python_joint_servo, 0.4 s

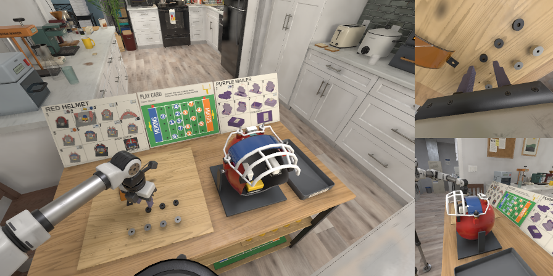R joints -67 87 102 123 99 82 -14, 632 41 77, -1 0 -100, -68 -73 0, 40. Torso joints 684. Base. Head -25 43. Camera 245 -35 701, 66 -31 -68, -43 -90 0
arm.servo_j([-1.178, 1.521, 1.782, 2.152, 1.727, 1.428, -0.241])
arm.gripper.move(0.040)
torso.move(0.684)
base.move(0.000, 0.000, 0.000)
head.move(-0.443, 0.751)

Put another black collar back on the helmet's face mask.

arm.servo_j([-1.173, 1.499, 1.826, 2.139, 1.774, 1.403, -0.243])
head.move(-0.446, 0.750)
